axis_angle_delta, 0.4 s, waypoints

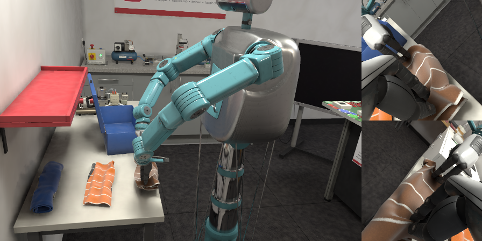R 391 -50 65, 0 0 -100, 8 100 0, 0, tips 15 32 124, 21 46 124, 4 46 125. L 401 99 64, 0 0 -100, 8 100 0, 1, tips 14 -32 125, 21 -48 125, 3 -47 125. Base. Camera 512 1192 768, -20 -91 -37, -98 19 6

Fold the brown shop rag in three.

right position: -0.1 0.1 -0.1; rotation: 0.08 0.69 -0.72 0.1; thumb: 0.2 1.9 -0.6; index: -0.2 -1.1 -0.6; middle: 0.1 -0.6 -0.3
left position: 0.0 0.0 0.0; gripper: 0.0; thumb: 0.3 -2.2 -0.7; index: -0.2 1.3 -0.6; middle: 0.2 0.6 -0.3
base: 0.0 0.0 0.0
